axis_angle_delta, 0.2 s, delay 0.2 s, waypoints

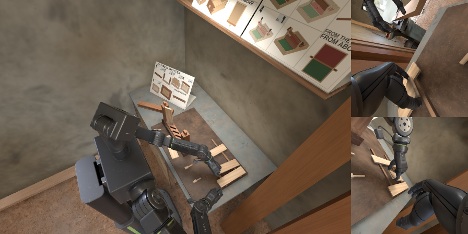R 400 -229 139, 34 -2 -94, 87 39 31, 62, tips 12 2 104, 18 76 106, 3 76 105, -11 77 102, -23 75 92. L 520 -94 73, 38 1 -92, -2 100 0, 33, tips 13 -7 105, 13 -67 105, 5 -38 53, -8 -35 48, -18 -34 43. Base. Camera 112 -436 1278, 25 57 -78, 88 -46 -5

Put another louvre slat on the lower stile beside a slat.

right position: 0.0 -0.1 0.0; thumb: 0.0 -0.1 0.0; index: 0.0 0.0 0.0; middle: 0.0 0.1 0.0; ring: 0.0 0.1 0.0; little: -0.1 0.3 -0.1
left position: 4.2 -0.1 8.7; rotation: 0.63 0.66 -0.40 0.9; gripper: 1.8; thumb: 0.1 -1.3 -0.1; index: 0.1 1.2 -0.2; middle: 0.0 0.0 0.0; ring: 0.0 -0.1 -0.1; little: 0.0 -0.1 -0.1
base: 0.0 0.0 0.0
